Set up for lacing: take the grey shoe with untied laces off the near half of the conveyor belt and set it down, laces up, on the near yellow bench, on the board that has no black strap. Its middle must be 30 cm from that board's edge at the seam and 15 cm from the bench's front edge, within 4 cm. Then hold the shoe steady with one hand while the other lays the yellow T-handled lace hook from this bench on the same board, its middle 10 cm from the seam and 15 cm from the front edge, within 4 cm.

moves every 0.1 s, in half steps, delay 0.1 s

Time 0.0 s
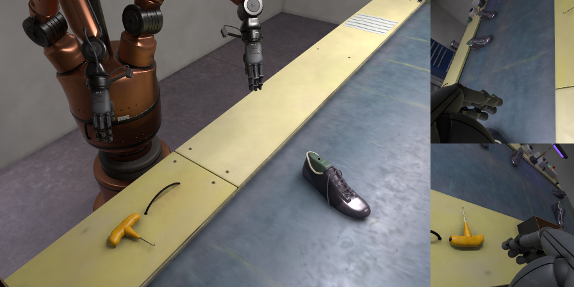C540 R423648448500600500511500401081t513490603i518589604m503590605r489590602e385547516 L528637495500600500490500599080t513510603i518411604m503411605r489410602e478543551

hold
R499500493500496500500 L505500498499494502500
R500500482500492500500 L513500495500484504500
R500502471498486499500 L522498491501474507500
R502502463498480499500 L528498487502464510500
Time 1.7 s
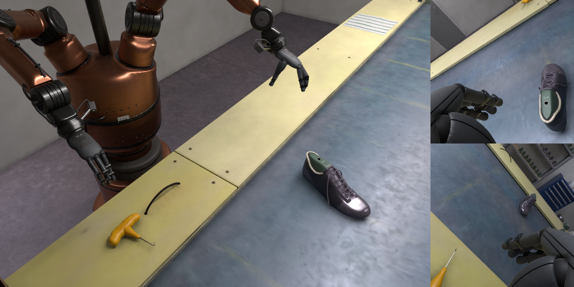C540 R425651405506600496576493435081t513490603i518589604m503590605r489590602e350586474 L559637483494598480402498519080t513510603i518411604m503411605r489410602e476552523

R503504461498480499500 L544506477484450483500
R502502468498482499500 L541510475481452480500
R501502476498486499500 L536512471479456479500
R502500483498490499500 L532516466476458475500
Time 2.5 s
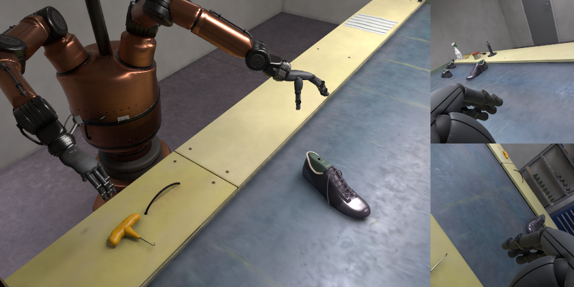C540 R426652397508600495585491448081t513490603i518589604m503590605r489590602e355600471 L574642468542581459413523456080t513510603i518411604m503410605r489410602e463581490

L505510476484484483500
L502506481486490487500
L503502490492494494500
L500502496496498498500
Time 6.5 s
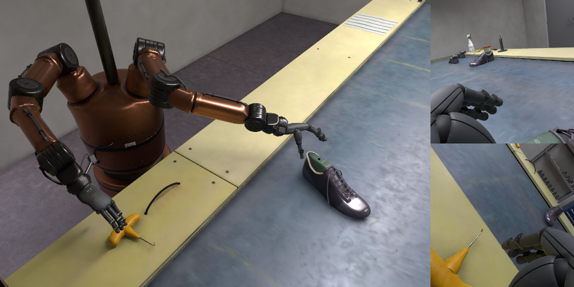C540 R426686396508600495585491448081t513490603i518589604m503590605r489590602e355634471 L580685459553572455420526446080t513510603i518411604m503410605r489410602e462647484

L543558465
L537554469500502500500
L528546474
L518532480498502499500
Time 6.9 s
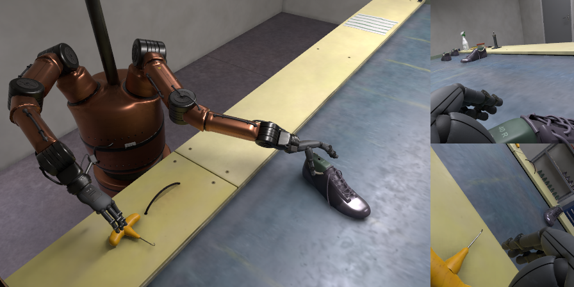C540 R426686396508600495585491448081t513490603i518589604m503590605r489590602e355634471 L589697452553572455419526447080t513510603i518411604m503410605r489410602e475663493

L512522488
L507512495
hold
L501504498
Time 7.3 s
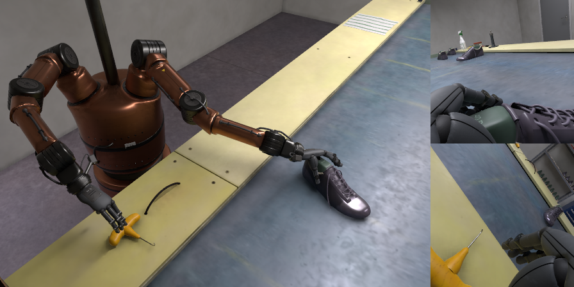C540 R426686397508600495585491448081t513490603i518589604m503590605r489590602e355634471 L591701451553572455419527447080t513510603i518411604m503410605r489410602e480665497

hold
Lt500496501i500505501m500505500r500505500
hold
Lt500496501i500506501m500505500r500505500
Lt500494500i500505500m500505500r500505500
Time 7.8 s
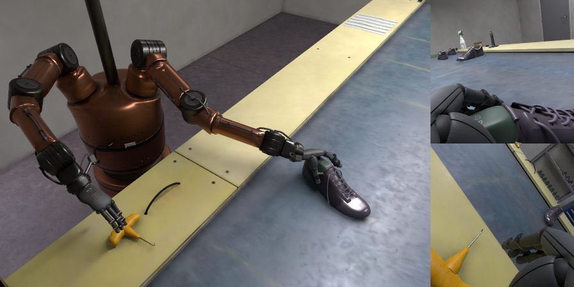C540 R426686397508600495585491448081t513490603i518589604m503590605r489590602e355634471 L591701450553572455419527447078t513507604i518416605m503415605r490415602e480665497

Lt500494500i500505500m500505500r500505500
Lt499500500i500504500m500505500r500505500
Lt500501500i500504500m500505500r500505500
Li500504500m500505500r500505500
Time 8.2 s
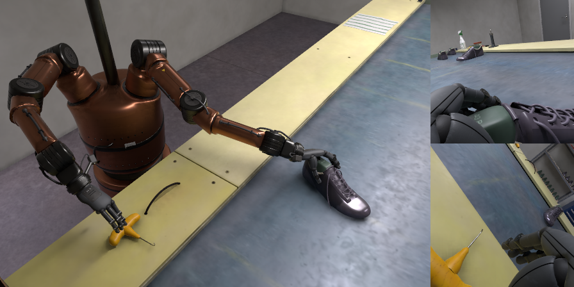C540 R426686397508600495585491448081t513490603i518589604m503590605r489590602e355634471 L591701450553572455419527447071t513505604i518422606m503421605r490421602e480665497

Li500504500m500505500r500505500
Li500504500m500505500r500505500
Li500504500m500505500r500505500
Li500504500m500505500r500505500
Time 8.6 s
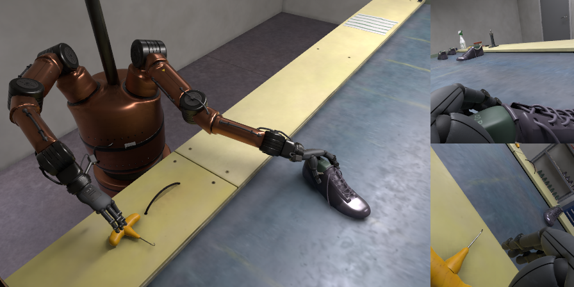C540 R426686397508600495585491448081t513490603i518589604m503590605r489590602e355634471 L591701450553572455419527447065t513505604i518427605m504427605r490427602e480665497

Li500504500m500505500r500505500
Li500505500m500505500r500505500
Li500505500m500505500r500505500
Li500505500m500505500r500505500
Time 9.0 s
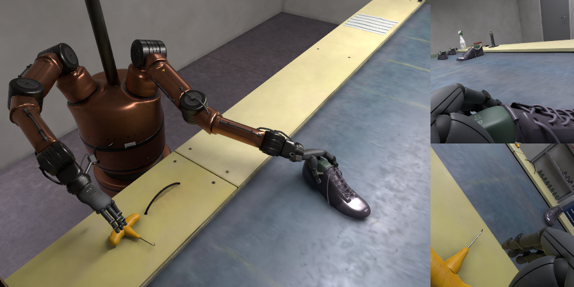C540 R426686397508600495585491448081t513490603i518589604m503590605r489590602e355634471 L591701450553572455419527447059t513505604i517433605m504433605r490433602e480665497

Li500505500m499500500r500505500
Lt500491501i500503499m500502499r500501500
Lt500476501i500509498m500505498r500502500
Lt501464499i500516496m500509498r500504499
Lt501462498i500519496m500510498r500506499
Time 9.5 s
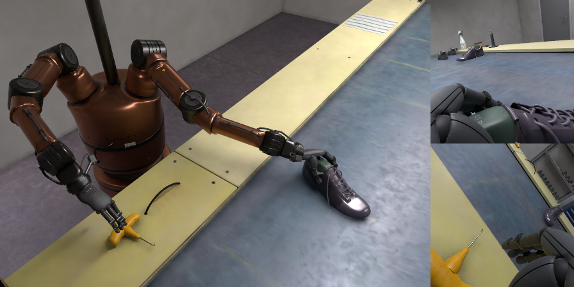C540 R426686397508600495585491448081t513490603i518589604m503590605r489590602e355634471 L591701450553572455419527447054t514502605i518436605m503434605r489435602e480665497

L501504498t501462496m501511497
Lm501511497
Lt500463496i499519495
hold
L501502498
L496488503
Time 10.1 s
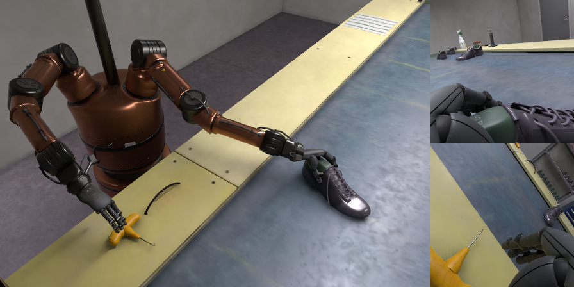C540 R426686397508600495585491448081t513490603i518589604m503590605r489590602e355634471 L591701450553572455419526447054t514502605i518436605m504435605r489435602e480665497

L493472510
L488450516
L484434524
L480430524
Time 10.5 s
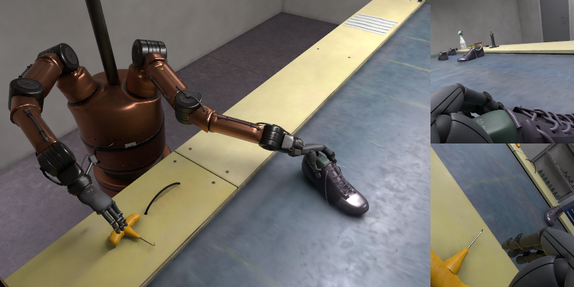C540 R426686396508600495585491448081t513490603i518589604m503590605r489590602e355634471 L589693453552572454419526448052t511501605i518438605m503436605r489435602e473658490

L478430527501498498500
L468430538501494498500
L457436553500492500500t504464497i499517496r501507499
L445456564500488500500
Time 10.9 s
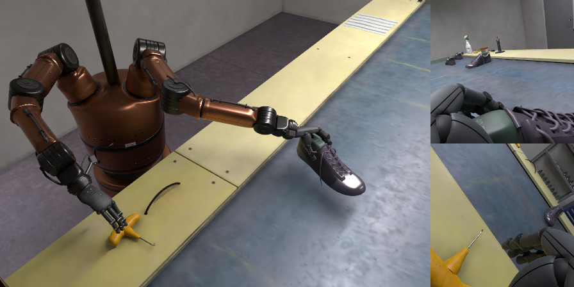C540 R426686396507600495585491448081t513490603i518589604m503590605r489590602e355634471 L583680461554572456420526445052t511501605i517438605m503436605r489435602e463641485

L439476573500486500500
L436488578500484500500
L435492580500482500500
L435494580500482500500
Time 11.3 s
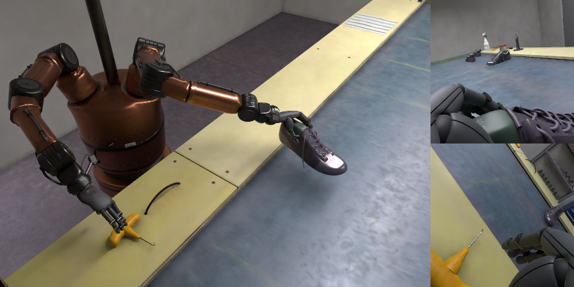C540 R426686396507600495585491448081t513490603i518589604m503590605r489590602e355634471 L569678477558572463427526437052t512501605i517438605m503436605r489436602e451626483

L436492578499484497500
L436492578499484497500
L438492579498482499500
L439494577500482500500e464468509
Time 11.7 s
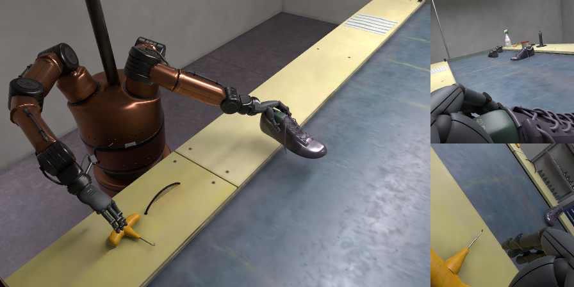C540 R426686396508600495585491448081t513490603i518589604m503590605r489590602e355634471 L556677494562572470435526428052t512501605i517438605m503436605r489436602e442615485

L439494577500482500500e468468511
L438496579498482499500e472474511
L439496577499484497500t504464497e474474512
L440500573499484497500e477478511
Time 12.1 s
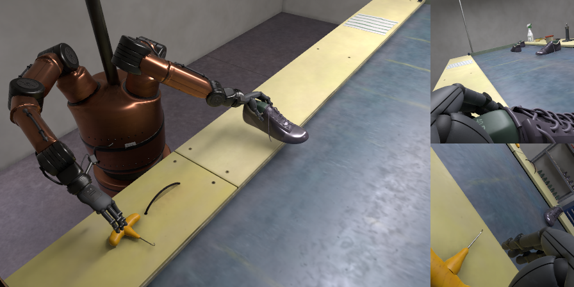C540 R426686396508600495585491448081t513490603i518589604m503590605r489590602e355634471 L542678511566572478445526421052t512501605i517438605m503436605r489436602e436608487

L445502569499484497500
L450502562500486500500
L456502554500488500500
L462502546498490499500
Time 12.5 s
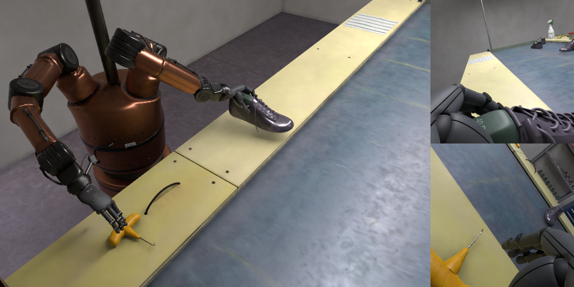C540 R426686396508600495585491448081t513490603i518589604m503590605r489590602e355634471 L531680524567572485453526415052t513501605i517438605m503436605r489436602e433605489

L470502539499492497500
L477502529501494498500
L483500521500494500500
L490498511
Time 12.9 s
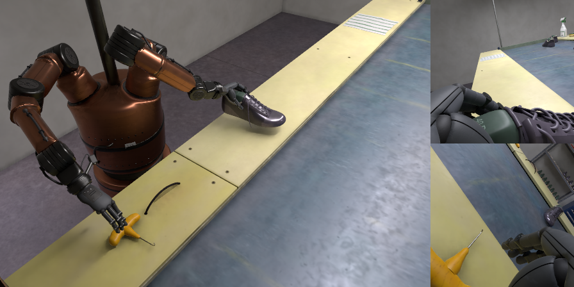C540 R426686396508600495585491448081t513490603i518589604m503590605r489590602e355634471 L526681531568572488458526413051t513501605i517438605m503436605r489436602e433604490

L496496505
L497496501
hold
hold
R498516499t500502501i500498501m500498500r500498500 L498512499
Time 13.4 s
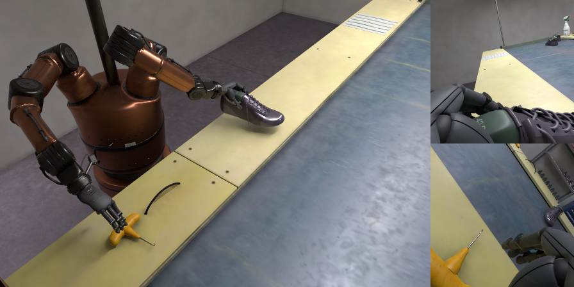C540 R426686396508600495585491448081t513490603i518589604m503590605r489590602e355634471 L526681531568572489458526413051t513501605i517438605m503436605r489436602e432604490

R499534497t500505501i500495501m500495500r500495500 L499528502
R502548496t500504501m500495500r500495500 L499536502
R502554496500498500500t500507500i500495500m500495500r500495500 L497536501
R499554497t500506500i500495500m500495500r500495500 L497530501
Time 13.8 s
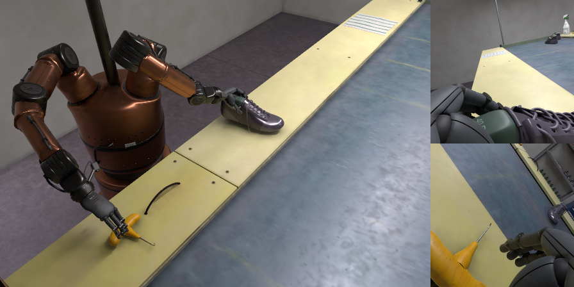C540 R426696396508600495585491448076t513495604i518583605m503584605r490584602e357640470 L526689531568572489458526413051t513501605i517438605m503436605r489436602e437609487

R498548499t500505500i500495500m500495500r500495500 L497520501
R500536500t500505500i500495500m500495500r500495500 L497508501
R500524500t500505500i500495500m500495500r500495500 Lm500509498
R500512500t500505500i500495500m500495500r500495500
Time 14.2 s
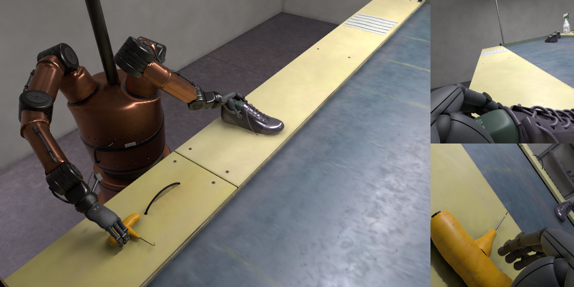C540 R426704395508600495585491449062t513502604i518576605m503578605r490578602e358646471 L525692531569572489458526413051t515501605i517437605m503436605r489436602e439611486

Rt500505500i500495500m500495500r500495500
Rt500505500i500495500m500495500r500495500
Rt500505500i500495500m500495500r500495500 Lt500465497
Rt500505500i500495500m500495500r500495500
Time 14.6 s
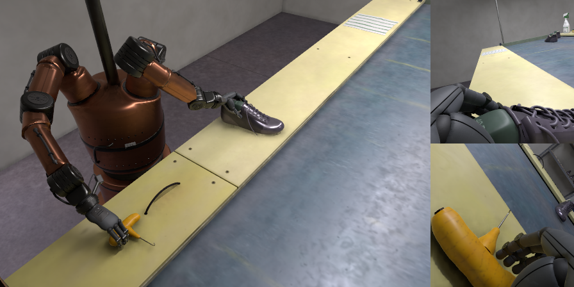C540 R426705395508600495585491449050t513508604i518570605m504572605r490571602e359646471 L525692531569572489458526413051t515501605i517437605m503436605r489436602e439611486

Rt500504500i500495500m500495500r500495500
Rt500504500i500495500m500495500r500495500
Rt500504500i500495500m500495500r500495500 Lt499465497
Rt500504500i500495500m500495500r500495500
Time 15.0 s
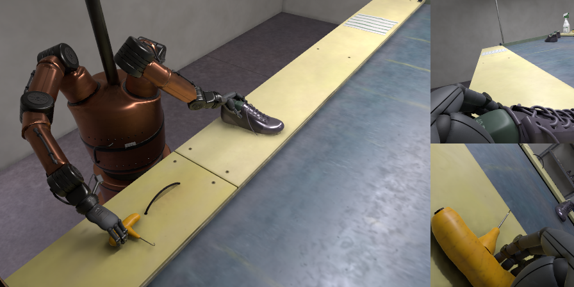C540 R426705395508600495585491449039t513513604i517564605m504565605r490565602e359646471 L525692531569572489458526413052t515501605i517437605m503436605r489436602e439611486

Rt500504500i500495500m500495500r500495500
Rt500499500i500495500m500495500r500499500 Lt498465497
Ri500495500m500495500r500501500
Rt500504500i500498500m500499500r500499500
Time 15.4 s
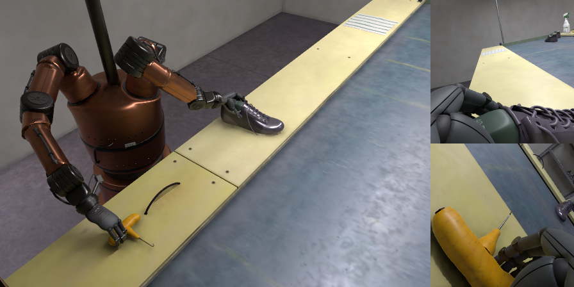C540 R426705395508600495585491449034t513512605i517558606m504560606r490563602e359646471 L525692531569572489458526413052t515501605i517437605m503436605r489436602e439611486

Rt500514498i500496499m500499499
Rt501518497i500494498m500498499r500498499 Lt497465497i501517496
Rt501515497r500497499
R502496501t501515497i500491498m500495499
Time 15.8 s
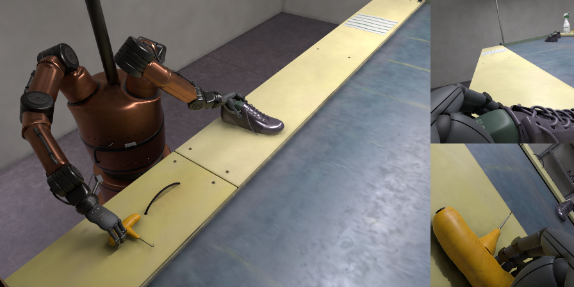C540 R426705395508600495585491449032t513516604i518559605m504561605r489562602e359646471 L525692531569572489459526413052t514501605i518437605m503436605r489436602e439611486

R503478504r500498500
R505458509t500515497m500495499
R512436517 Lt496465497
R521424526500496500500
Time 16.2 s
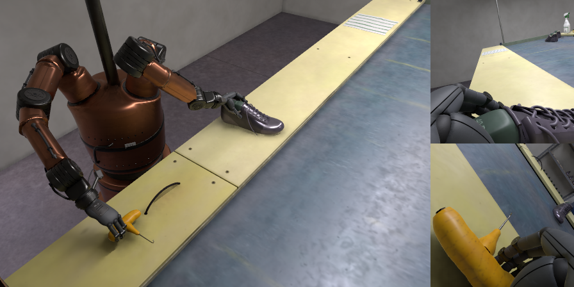C540 R428697397508600495585491449031t514516604i518559605m504560605r489562602e357640470 L525692531569572489459526413052t514501605i518437605m503436605r489436602e439611486

R537434547500488500500t500517496i499490497m500494498r500497500
R552454567500480500500t500520495i499488497
R562474579500476500500t500521495e500474504
R565490582502474501500i500488497r501496499
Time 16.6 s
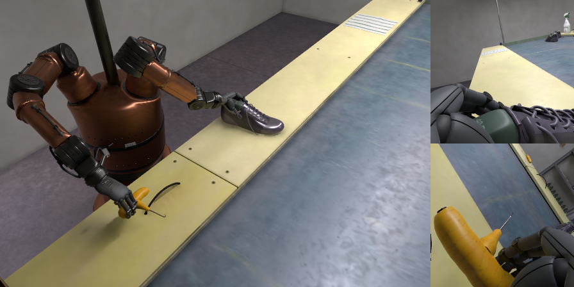C540 R438686410508600496591491460031t513516604i517558605m503560605r489562602e356630471 L525692531569572489459526413052t514501605i518437605m503436605r489436602e439611486

R568500586502472501500
R568500584501472498500
R567500583501472498500 Lt495465497m501509498r501507498
R566500585500472500500
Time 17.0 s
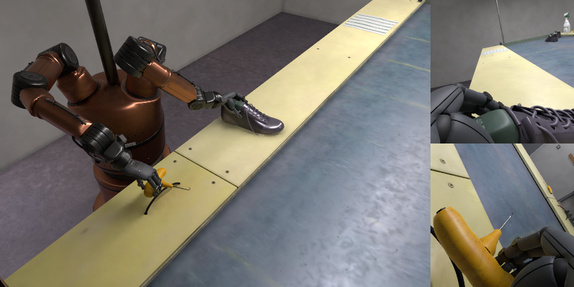C540 R453687429509600498598491480031t513516605i517558605m503560605r490561602e361629472 L525692531569572489459526413052t514501605i518437605m503436605r489436602e439611486

R568500586500472500500
R568500586500472500500
R567500583500472500500
R567500583503472499500
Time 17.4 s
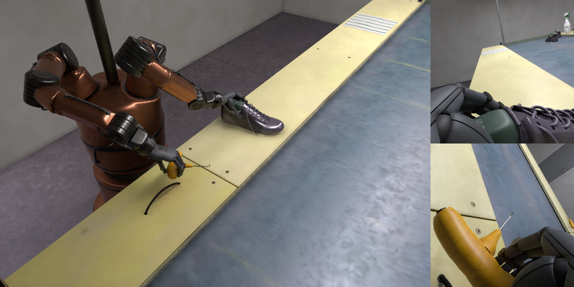C540 R468687447508600499600492501031t513516605i517558605m503560605r490561602e370629474 L525692531569572489459525413052t514501605i518437605m504436605r490436602e439611486

R567500583503472499500e553522514
R567502583500472500500e558522519
R567506583500474500500e559520524
R565512582500474500500
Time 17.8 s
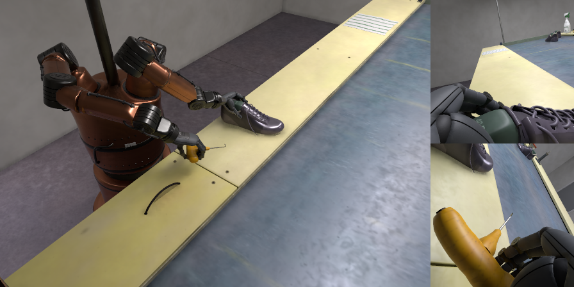C540 R482688465508600502597491522031t513516605i517558605m503560605r490561602e382634479 L525692531569572489459525413052t513501605i518437605m504436605r490436602e439611486

R556532569500480500500
R543550554500488500500
R527556535
R516554523
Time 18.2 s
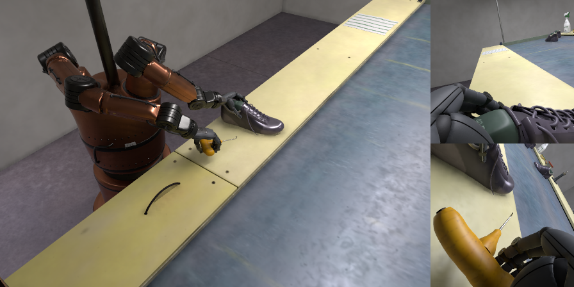C540 R492698478508600503594492532031t513516605i517558605m503560605r490561602e393640484 L525692531569572488459525413052t513501605i518437605m504436605r490436602e439611486

R508544511
R503532504
R501516503
R500504500
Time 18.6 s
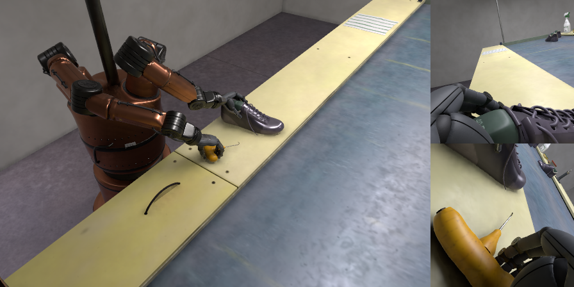C540 R493705479508600503595492531031t513516605i517558605m503560605r490561602e394645485 L525692531569572489459525413052t513501605i518437605m504436605r490436602e439611486

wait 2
Rt499516497i500491498m500496499r500498500
Rt500505499i500497499m500499499r500499500
Rt500499500i500501500m500501500r500501500
Rt500497500i500503500m500503500r500503500
Rt500496500i500505500m500505500r500505500
Rt500494500i500509500m500507500r500506500
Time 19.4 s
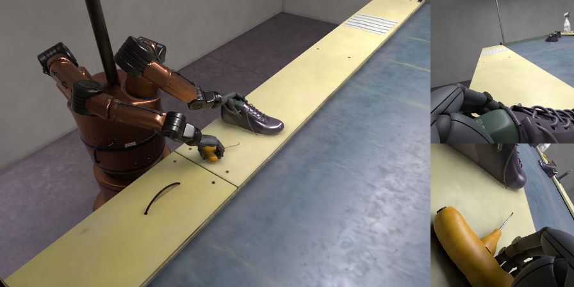C540 R493705479508600503595492531038t513512605i517562605m503563605r490565602e395645485 L525692531569572488459525413052t513501605i518437605m504436605r490436602e439611486

Rt499498500i500507500m500505500r500504500
Ri500504500
hold
Rt500501500
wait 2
R499482502t500489500i500511500m500511500r500511500 L500502500t497483500i499509498m500505499r500503499
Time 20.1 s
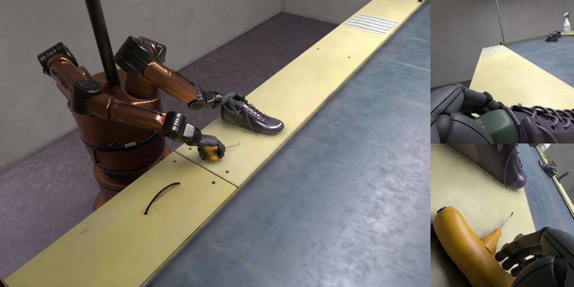C540 R493705479508600503595492531045t513511605i517568605m503568605r490568602e395645485 L525692531569572488459525413052t513501605i518437605m504436605r490436602e439611486

R497464501 Lt501500500i500501500m500501500r500501500
R496446498m500509500 Lt500502500i500498500m500498500r500498500
R495434493 Lt499504500i500496500m500496500r500496500
R485424480r500501500 Lt499507499i500484500m500483500r500486500
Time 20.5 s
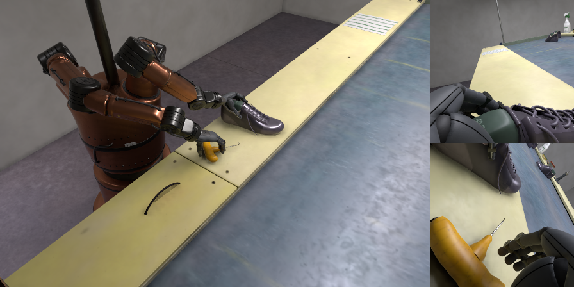C540 R493696479508600503595492531066t513500605i517579605m503579605r489579602e393638484 L525692532569572489459526413057t514504605i518435606m503434606r490435602e439611486

R474422470 L501496498t499506499i500474498m500478500r500475500
R469430463e473474487 L500480500i500480498m500480499r500480500
R467442462 L499462502i500491498m500490499
R470454466 L499446502m500497499
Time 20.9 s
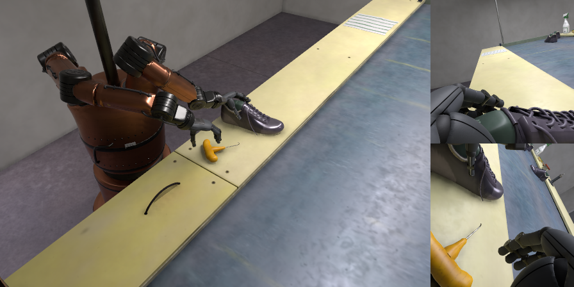C540 R488681472508600503595492531067t513499605i517579605m503579605r489579602e387632482 L526690531569572489458526413080t513510603i518410604m503411606r489411603e437608488

R476460471 L499432502i500501500
R482472478 L499424502
R487480485 L500424500e439480517
R495490493 L499432502
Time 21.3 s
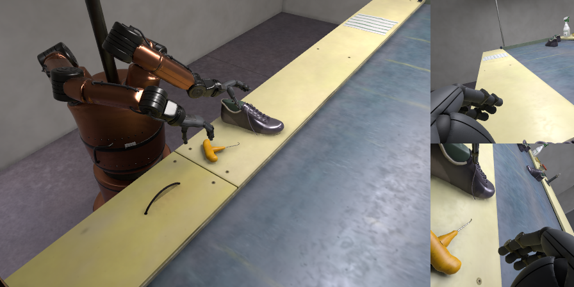C540 R483673466508600503595492532067t513499605i517579605m503579605r489579602e385629481 L526675531568572488458526413080t513510603i518411604m503410605r489410602e427600493

L499444502
L501458503
L502470501
L500484500
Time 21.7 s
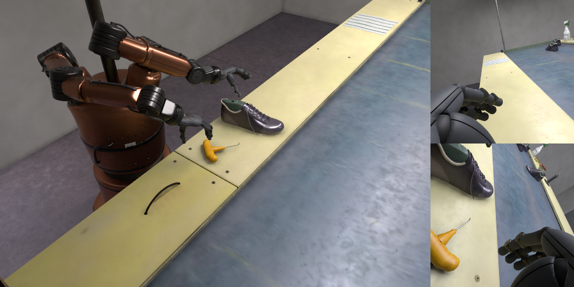C540 R482673466508600503595492532067t513499605i517579605m503579605r489579602e385629481 L526664532568572488458526413080t513511603i518411604m503410605r489410602e418602493

hold
L500500500
hold
hold
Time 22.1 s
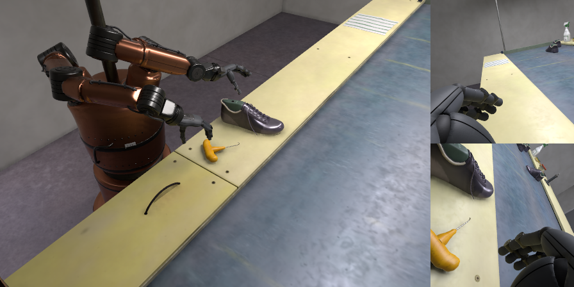C540 R482673466508600503595492532067t513499605i517579605m503579605r489579602e385629481 L526662531569572488458526413080t513511603i518411604m503410605r489410602e417603492

hold
hold
hold
hold
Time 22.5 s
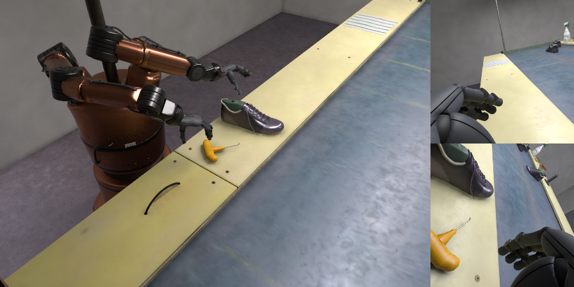C540 R482673466508600503595492532067t513499605i517579605m503579605r489579602e385629481 L526662531569572488458526413080t513511603i518411604m503410605r489410602e417603492

hold
hold
hold
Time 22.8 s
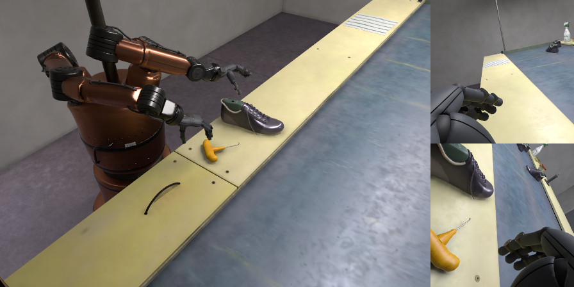C540 R482673466508600503595492532067t513499605i517579605m503579605r489579602e385629481 L526662531569572488458526413080t513511603i518411604m503410605r489410602e417603492

hold
hold
hold
hold
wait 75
done
